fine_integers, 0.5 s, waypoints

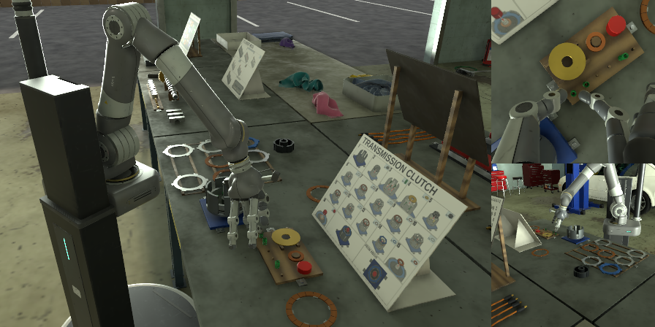R 185 -487 906, 10 -32 -94, -96 -28 -1, 20, tips 0 -23 176, 30 125 157, 0 20 178, -30 124 157. Base. Camera -612 -1086 1601, 69 57 -45, 64 -77 0
18496,-48684,90641,23332,-17425,4110,2011,0,-2298,17594,3034,12494,15659,0,2043,17777,-3034,12436,15709,0,0,0

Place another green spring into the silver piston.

18277,-48576,88868,23241,-17442,4061,2025,0,-2353,17591,3034,12553,15640,0,2035,17782,-3034,12373,15775,19,-1,-1
